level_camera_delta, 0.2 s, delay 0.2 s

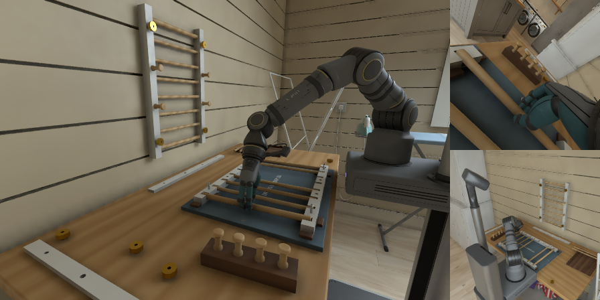R 65 273 518, 1 100 0, -46 1 -89, 11, tips 13 27 105, 18 50 105, 3 51 105. Base. Camera 309, 0 24 97, 100 0 0

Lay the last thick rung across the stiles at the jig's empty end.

R501504499501500502489t500502498i500500498m500502499 B500500500
